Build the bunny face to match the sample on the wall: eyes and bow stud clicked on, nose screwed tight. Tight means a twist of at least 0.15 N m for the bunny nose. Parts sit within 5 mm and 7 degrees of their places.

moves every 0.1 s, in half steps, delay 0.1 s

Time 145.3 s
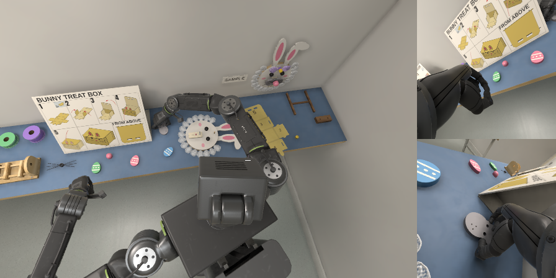C567 R454753378499600500408499461023t513515591i514562591m505537561r492534554l482533549e536678362 L399715289500600500551500414000t514466589i517457591m506463557r492465551l482466546e407667193

Rm500500497r500500498l501500498
R502500499r500500498
Rt501509498m500500497r500500498l500500498
hold
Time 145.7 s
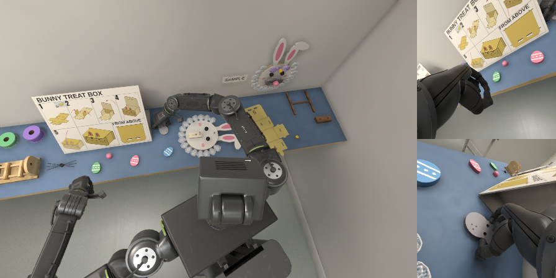C567 R454754378500600500408500461022t513515591i514562591m505537557r492534551l483533546e536678362 L399715289500600500551500414000t514466589i517457591m506463557r492465551l482466546e407667193

Rm500500498r500500498l500500498
Rm500500498r500501498
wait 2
R502498499i501491498m500501499r500501499l500501499
Re505522497
Re511534495
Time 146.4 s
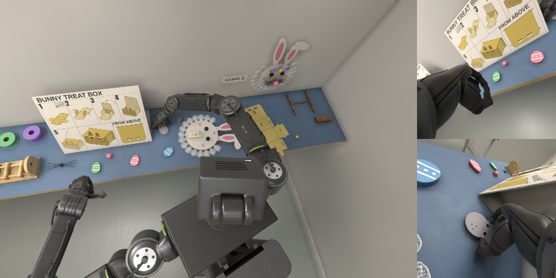C567 R454753378500600500408500461022t513515591i514562591m505538553r492535548l482534544e536679362 L399715289500600500551500414000t514466589i517457591m506463557r492465551l482466546e407667193

Re516546492
R504498500r499501499l500501499e515546490
R506484501e516528495
R507464500500504500500e519504504
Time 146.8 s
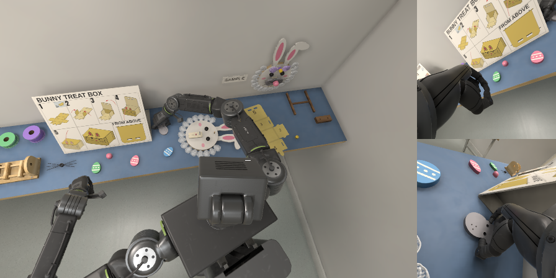C567 R454753378500600500408500461022t513515591i514562591m505538553r491536547l482535543e539685361 L399715289500600500551500414000t514466589i517457591m506463557r492465551l482466546e407667193

R513450499502514499500
R525444494502526499500
R534452491500538500500
R542464488500544500500
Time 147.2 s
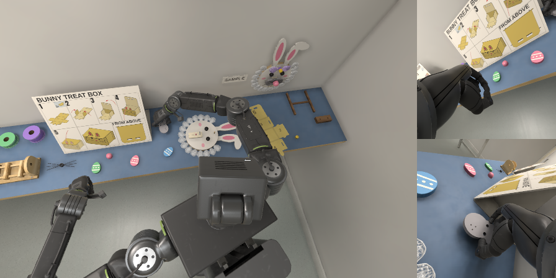C567 R456747378500600501405501469022t513515591i514562591m505538553r491536547l482535543e543682363 L399715289500600500551500414000t514466589i517457591m506463557r492465551l482466546e407667193

R545476486498548501500 Li500501499
R545482486498550501500e552444515
R544484484498550501500e547444511
R544484484498550501500
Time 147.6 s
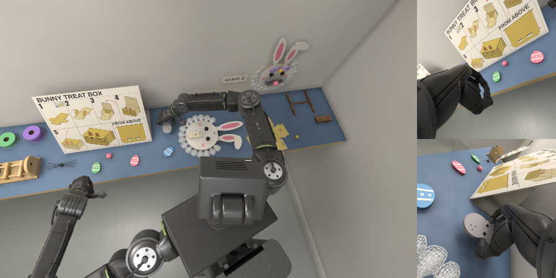C567 R462743377500600501400500494022t513515591i514562591m505538553r491536547l482535543e553675367 L399715289500600500551500414000t514466589i517457591m506463557r492465551l482466546e407667193

R546486483498550501500
R544486484498552501500
R545486486498552501500
R544484487498552501500
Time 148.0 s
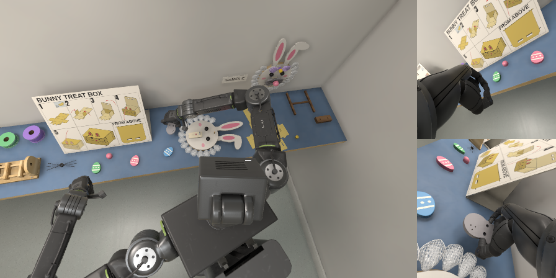C567 R470740374500600500403500524022t513515591i514562591m505538553r491536547l482535543e562668368 L399715289500600500551500414000t514466589i517457591m506463557r492465551l482466546e407667193

R544484487500552500500 Li500502499
R544486487500552500500
R544484487501552502500
R545486489501552502500e526506496
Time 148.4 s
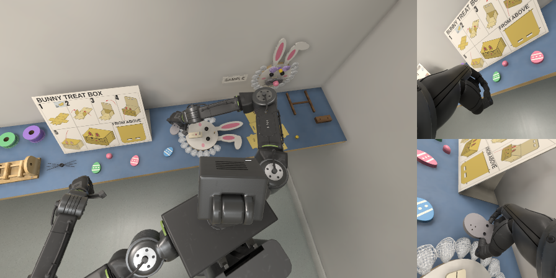C567 R477738372500600500414500550022t513515591i514562591m505538553r491536547l482535543e569670367 L399715289500600500551500414000t514466589i517457591m506463557r492465551l482466546e407667193

R545486489501552502500
R545484489500552500500
R544484487500550500500e511498498
R544486487500550500500e504494500
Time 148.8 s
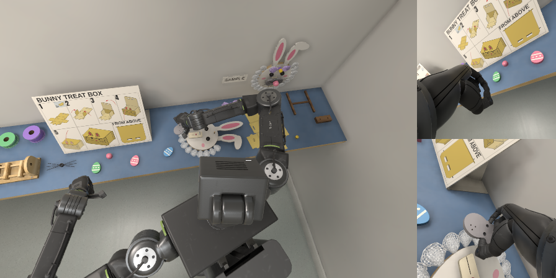C567 R482736371500600500428499570022t513515591i514562591m505538553r491536547l482535543e572671367 L399715289500600500551500414000t514466589i517457591m506463557r492465551l482466546e407667193

R544486487500550500500
R544486487500552500500e501490502
R544486487499552498500e492484503
R544486487499552498500e484468505
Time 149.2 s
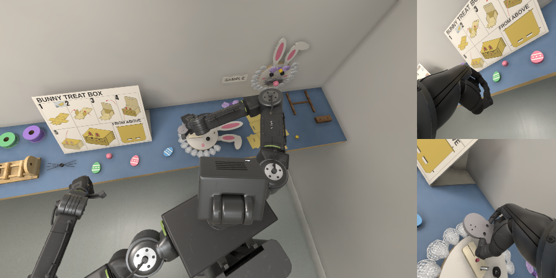C567 R490734369499600500453499588022t513515591i514562591m505538553r491536547l482535543e573670367 L399715289500600500551500414000t514466589i517457591m506463557r492465551l482466546e407667194

R543488485499550498500e476448508
R543486485499550498500e462420507 Le498500501
R545486486499550498500e450400503
R546486488501550497500e445394499
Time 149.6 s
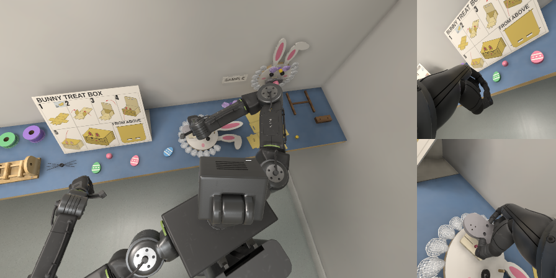C567 R495732367499600500475500597022t513515591i514562591m505538553r491536547l482535543e570664367 L399715289500600500551500414000t514466589i517457591m506463557r492465551l482466546e407667194

R544486491501548497500e449406494
R539488495501542497500e454422491
R528490496501530497500e467448492
Re481470496
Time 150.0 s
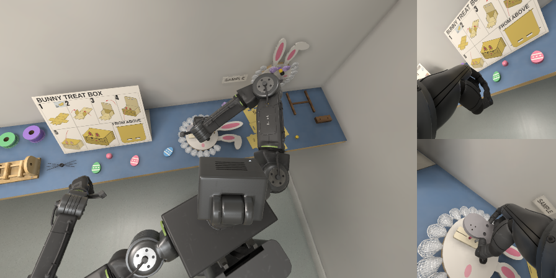C567 R501731366499600501499499600022t513515591i514562591m505538553r491536547l482535543e563649367 L399715289500600500551500414000t514466589i517457591m506463557r492465551l482466546e407667194

Li500501499
hold
R503500498
hold
hold
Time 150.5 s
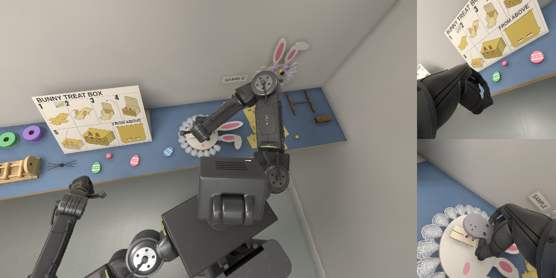C567 R503730366500600501504499600022t513515591i514562591m505538553r491536547l482535543e561646366 L399715289500600500551500414000t514466589i517456591m506463557r492465551l482466546e407667194

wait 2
R503500501 B500501499
R506500501 B500502499
R507500503 B500503499
R507498503 B499504499
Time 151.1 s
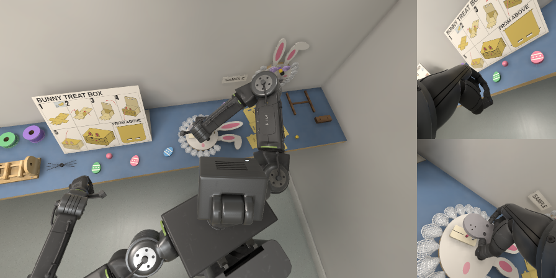C567 R503730366500600501504499600022t513515591i514562591m505538553r491536547l482535543e561646366 L399715289500600500551500414000t514466589i517456591m506463557r492465551l482466546e406667193

R507498503 B499504499
R508498505 B499504498
R509498506498498501500t499509497 B500505498
R511500510 B500506498
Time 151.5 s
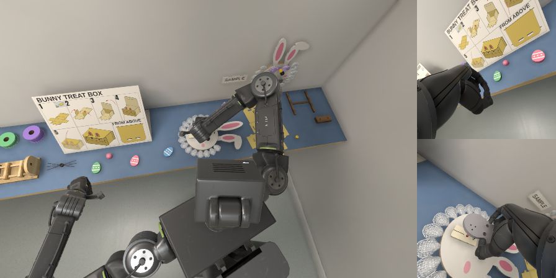C567 R503730365500600501504499600022t513515591i514562591m505538553r491536547l482535543e561646365 L398715289500600500550500414000t514466589i517456591m506463557r492465551l482466546e405667193

R510500508 Li500502499 B499506498
R510498508500498500500 B499507497
R512498509 B499508497
R514498510 B499508497
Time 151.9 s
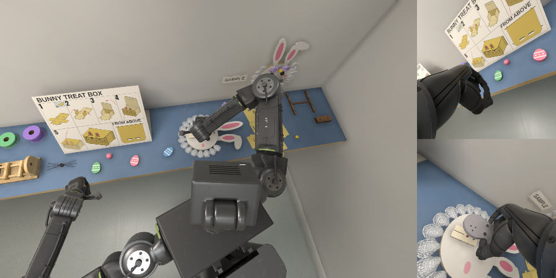C567 R503730366500600500504500600022t512516591i514562591m505538553r491536547l482535543e562646363 L396715288500600500550500413000t514466589i516457591m506463557r492465551l482466546e403667192

R512500511 B499508497
R515498512500498500500 B499509496
R515498512 B499509496
R516498514500498500500 B499510496
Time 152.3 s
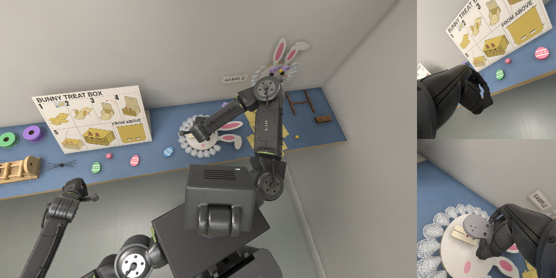C567 R503730366500600500505500600022t512516591i514562591m505538553r491536547l482535543e564646359 L393715287500600500549500413000t514466589i516457591m506463557r492465551l482466546e398667191

R516500514e517494497 B499511496
R517500516500498500500 B499511496
R517500516502498499500t502508498 B499511496
R519498516502496499500 B499512496
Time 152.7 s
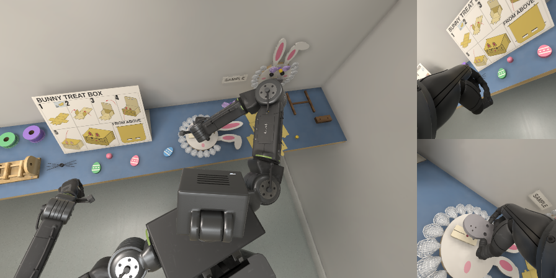C567 R503730366500600500505500600022t512516591i514562591m505538553r491536547l482535543e564645356 L390715286500600500548500412000t514466589i516457591m506463557r492465551l482466546e395667190

R519498516 B498513495
R519498516 B498513495
R521498518500498500500 B498513495
R522500520 B499514495
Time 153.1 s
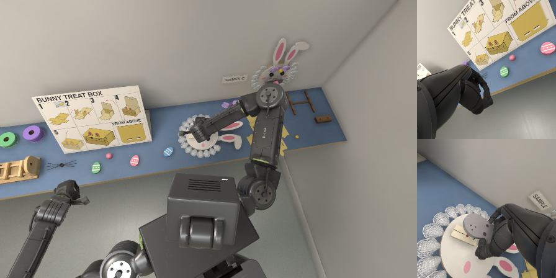C567 R503730365501600500504500600022t513515591i514562591m505538553r491536547l482535543e564645352 L387715285500600500547500411000t514466589i516457591m506463557r492465551l482466546e390667189

R520500521500496500500 B499514494
R520500521 B499515494
R523498521501496502500 B498515494
R524498520501496502500e522496491 B498515494
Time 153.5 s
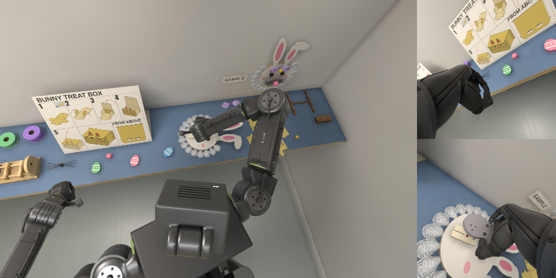C567 R502730366501600500504500600022t513515591i514562591m505538553r491536547l482535543e565646347 L382715284500600500545500411000t514466589i516457591m506463557r492465551l482466546e384667187

R524498520e522496491 B498515494
R524498523500496500500 B498516494
R524500523 B498517494
R522498524500496500500 B498517494
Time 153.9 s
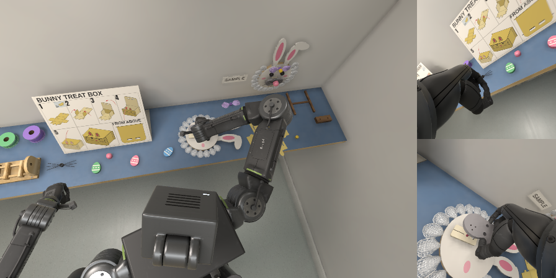C567 R503730365500600500504500600022t513515591i514562591m505538553r491536547l482535543e566645341 L378715282500600500544500410000t514466589i516457591m506463557r492465551l482466546e378667186

R524498523 B498517493
R524498523500496500500 B498517493
R526500524 B499517493
R526500524500496500500 B499517494
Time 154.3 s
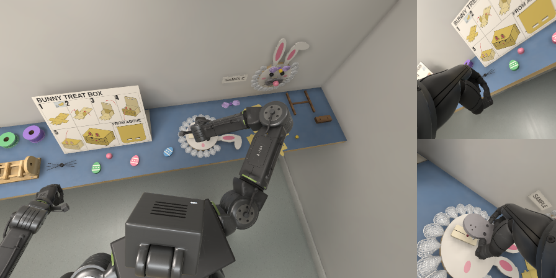C567 R503730365500600500504500600022t513515591i514562591m505538553r491536547l482535543e566646334 L373715281500600500542500409000t514466589i516457591m506463557r492465551l482466546e371667184

R525500525 B498517493
R526498526500496500500 B498518493
R526496524 B498518493
R526498524503496501500e515498490 B498518493
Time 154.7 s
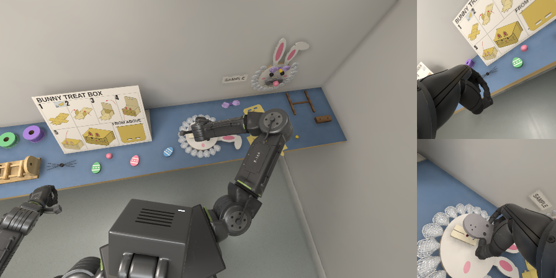C567 R503730366500600500504500600022t513515591i514562591m505538553r491536547l482535543e565646327 L368715280500600500540500408000t514466589i516457591m506463557r492465551l482466546e364667183

R526498526503496501500e514498492 B498518493
R526500526 B498518493
R526500526500496500500 Lt500499499 B498518493
R528500525500496500500 B498518493
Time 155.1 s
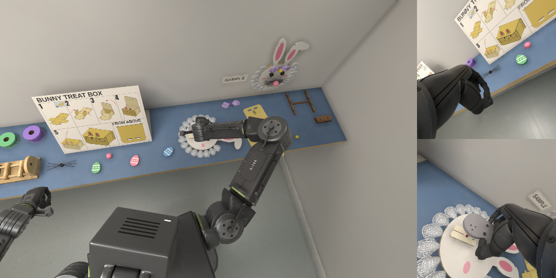C567 R503730366500600500504500600022t513515591i514562591m505538553r491536547l482535543e563646320 L362715278500600500538500408000t514466589i516457591m506463557r492465551l482466546e356667182

R528498525500496500500 B498518493
R528498525500496500500 B498519493
R528498525500496500500 B498519493
R525498525 B498518493
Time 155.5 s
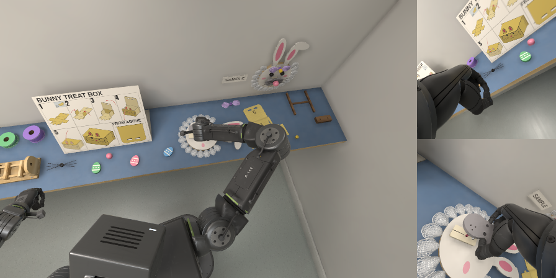C567 R503730366500600500504500600022t513515591i514562591m505538553r491536547l482535543e560647312 L356715277500600500536500407000t514466589i516457591m506463557r492465551l482466546e347667181

R525498525500496500500 B498518493
R526498526 B498518493
R526498526502496499500 B498518493
R525498525502496499500 Lt501498500 B498518493
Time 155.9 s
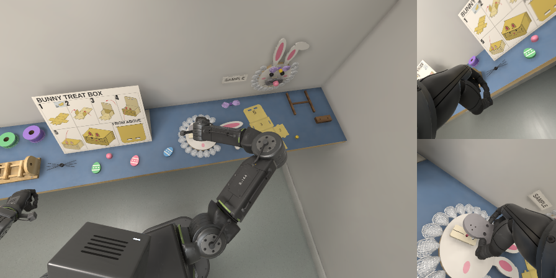C567 R503730366500600500504500600022t513515591i514562591m505538553r491536547l482535543e557647307 L351715276500600500534500406000t514466589i516457591m506463557r492465551l482466546e341667180

R526498524 B498518493
R525498525500496500500 B498517494
R525498525 B498517494
R525500525501496502500 B498517493
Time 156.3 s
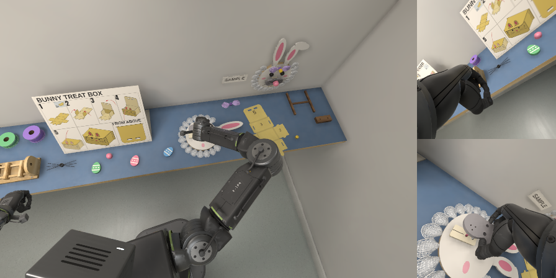C567 R503730366500600500504500600022t513515591i514562591m505538553r491536547l482535543e553648301 L345715275500600500532500405000t514466590i516457591m506463557r492465551l482466546e334667179

R524500523501496502500 B498517493
R524498523 B498516494
R524498523500496500500 B498516494
R524498523 B498516494
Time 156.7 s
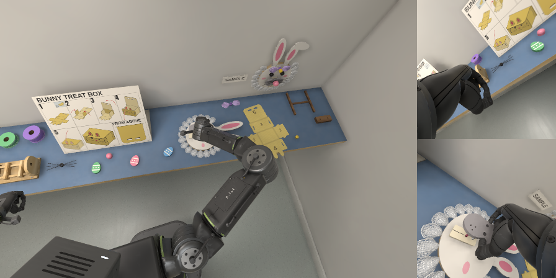C567 R503730366500600500504500600022t513515591i514562591m505538553r491536547l482535543e548648295 L340715274500600500530500405000t514466590i516457591m506463557r492465551l482466546e325667178

R523498521502496499500 B499516494
R523498521 B499516494
R522498520502496499500 B498515494
R522498520 B498514494
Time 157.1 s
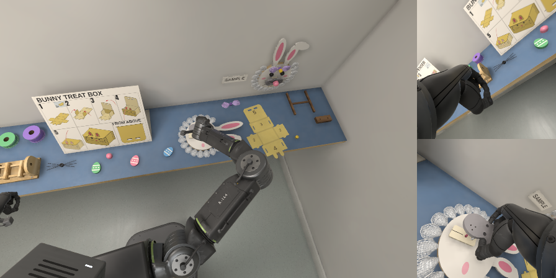C567 R503730366500600500504500600022t513515591i514562591m505538553r491536547l482535543e544649292 L335715273500600500529500404000t514466590i516457591m506463557r492465551l482466546e320667178

R521498518500496500500 B498514494
R522500520 B499514495
R519500519 B499514495
R517498520500498500500 B499513495
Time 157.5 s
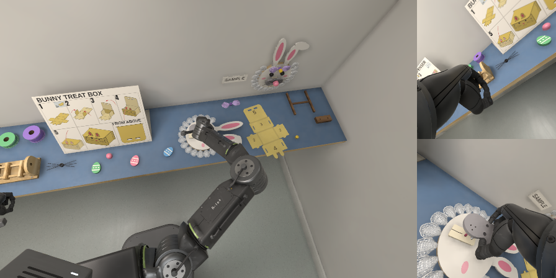C567 R504730366500600500504500600022t513515591i514562591m505538553r491536547l482535543e538649288 L331715272500600500527500404000t514466590i516457591m506463557r492465551l482466546e313667178

R518498517500498500500 B498513495
R518498514 B498512495
R518498514502496499500 B499512495
R517498516 B499511496
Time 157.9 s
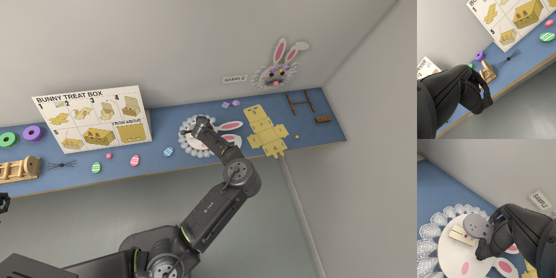C567 R504730366500600500504500600022t513515591i514562591m505538553r491536547l482535543e535649285 L327715272500600500526500403000t514466590i516457591m506463557r492465551l482466546e309667177

R515498517 B499511496
R514498515500498500500 B499510496
R515498512 B499510496
R515498512 B499509497
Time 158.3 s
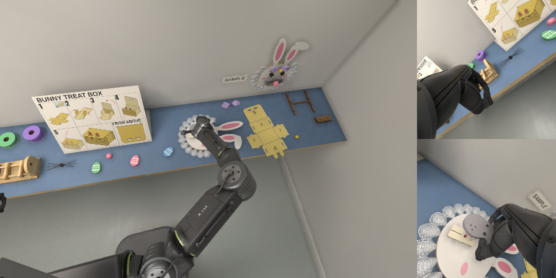C567 R504730367500600500504500600022t513515591i514562591m505538553r491536547l482535543e531649283 L324715272500600500525500403000t514466590i516457591m506463557r492465551l482466546e304667178

R514498510501498502500 B499508497
R512498511 Lt501499499i501501499 B499508497
R511498510500498500500 B499508497
R510498508 Lt500499499 B499507497
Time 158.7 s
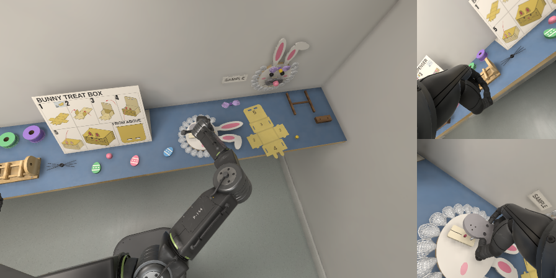C567 R504730367500600500504500600022t513515591i514562591m505538553r491536547l482535543e527650282 L321715272500600500524500403000t514466589i517457591m506463557r492465551l482466546e300667177

R510498508 B499506497
R509500506500498500500 B499506498
R509498506 B499505498
R508498505 B500504498
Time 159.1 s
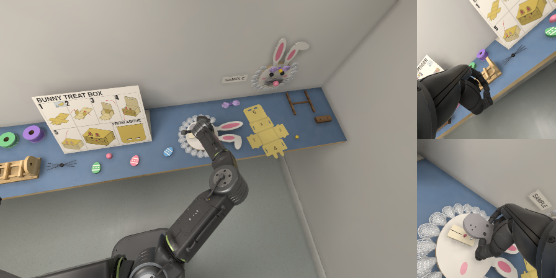C567 R504730367500600500504500600022t513515591i514562591m505538553r491536547l482535543e525650281 L319715271500600500523500403000t514466589i517457591m506463557r492465551l482466546e298667177

R507498503 B500504499
R507500503 B500504499
R504498502 Lt501498500i500502500
R503498501 B500502499
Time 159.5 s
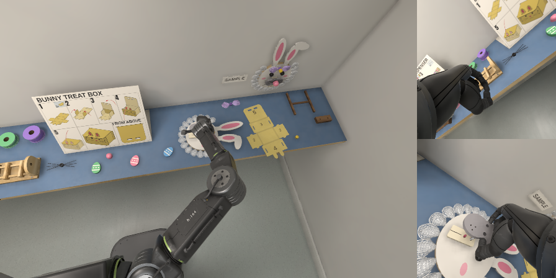C567 R504730367500600500504500600022t513515591i514562591m505538553r491536547l482535543e524651280 L318715271500600500523500403000t514466589i517457591m506463557r492465551l482466546e296667177

hold
R503500501
hold
hold
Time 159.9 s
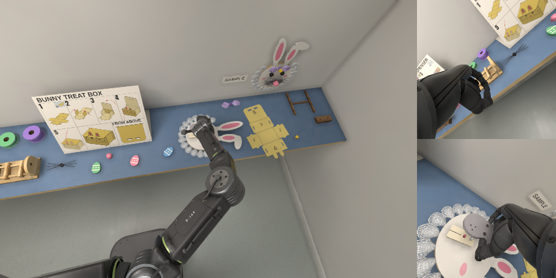C567 R504730367500600500504500600022t513515591i514562591m505538553r491536547l482535543e523651280 L317715271500600500522500403000t514466590i517457592m506463557r492465551l482466546e296667177

hold
R501500497500512500500e498502501
R498500497501524502500e501512502
R497502495501536502500
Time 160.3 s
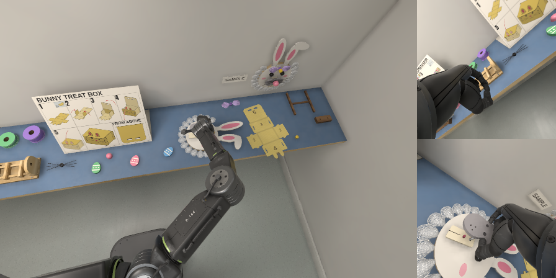C567 R504730367500600500506500600022t513515591i514562591m505538553r491536547l482535543e523651280 L317715271500600500522500403000t514466590i517457592m506463557r492465551l482466546e296667177

R498502497501544502500e499522506
R500504496501548502500
R500504496501552502500e497530507
R500504496501552502500e495534508
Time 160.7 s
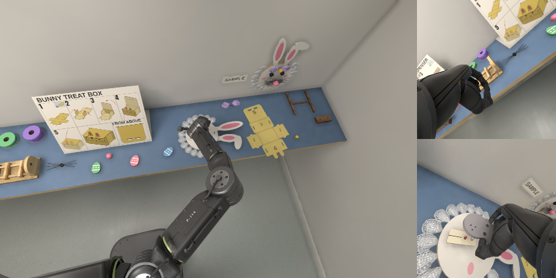C567 R504731367499600500532500595022t513515591i514562591m505538553r491536547l482535543e523655281 L317715271500600500522500403000t514466590i517457592m506463557r492465551l482466546e296667177

R497504495503552501500
R498504497503552501500e486530516
R497504495503552501500
R499506494501552502500
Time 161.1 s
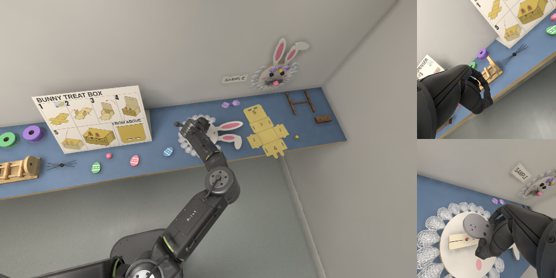C567 R504732367498600501557500582022t513515591i514562591m505538553r491536547l482535543e521659283 L317715271500600500522500403000t514466590i517457592m506463557r492465551l482466546e296667177

R499506494501552502500
R497506495503552501500
R498506497503552501500e463504528
R497506495503552501500
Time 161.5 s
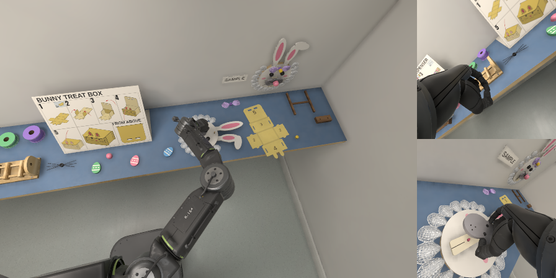C567 R503733366498600503576500565022t513515591i514562591m505538553r491536547l482535543e519660285 L317715271500600500522500403000t514466590i517457592m506463557r492465551l482466546e296666177

R497506495503550501500e457500529
R499506494503552501500
R498506497502552499500
R498506497502552499500
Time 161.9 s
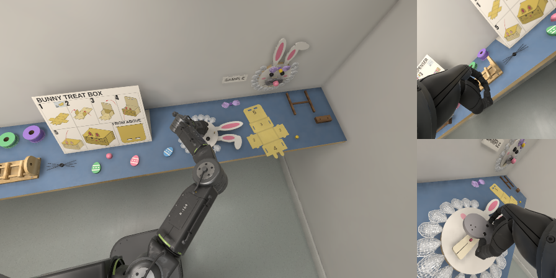C567 R503734366498600505591500542022t513515591i514562591m505538553r491536547l482535543e513661289 L317715271500600500522500403000t514466590i517457592m506463557r492465551l482466546e296667177

R497510495502550499500
R497516495503542501500
R499520494501534502500
R500516496500522500500
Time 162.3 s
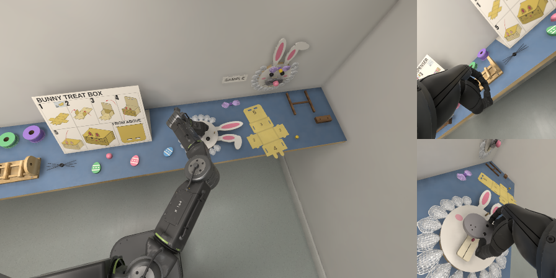C567 R503737366499600506599500515022t513515591i514562591m505538553r491536547l482535543e506664293 L317715271500600500522500403000t514466590i517457592m506463557r492465551l482466546e296667177

R501510497
hold
hold
hold
